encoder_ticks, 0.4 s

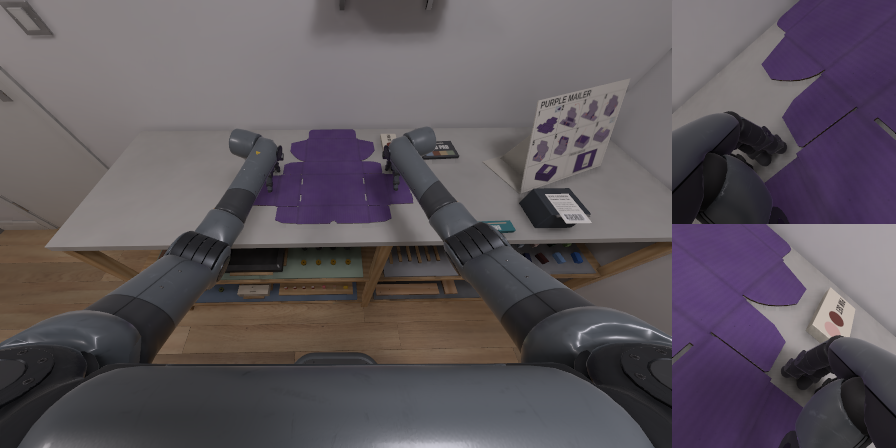R joints 47 16 -20 51 22 -62 18, 745 -214 823, -12 0 -99, 99 2 -12, 96, tips 17 -13 122, 29 106 123, 6 107 124, -18 107 121. L joints 44 14 -12 53 15 -64 16, 737 234 823, -12 0 -99, -99 -2 12, 96, tips 17 13 122, 29 -106 123, 6 -107 124, -18 -107 121. Torso joints 662. Base. Head 0 55. Camera 122 0 1406, 57 0 -82, 0 -100 0
2583,2234,1822,2624,2295,1345,2256,96,17,-13,122,29,106,123,6,107,124,-18,107,121,2552,2207,1911,2652,2214,1317,2231,96,17,13,122,29,-106,123,6,-107,124,-18,-107,121,662,0,0,2048,2047,2673

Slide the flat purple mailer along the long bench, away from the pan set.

2588,2228,1818,2599,2298,1361,2253,96,17,-13,122,29,106,124,6,107,125,-18,107,121,2558,2203,1907,2627,2216,1333,2231,96,17,13,122,29,-106,123,6,-107,125,-18,-107,121,661,0,0,2048,2047,2673
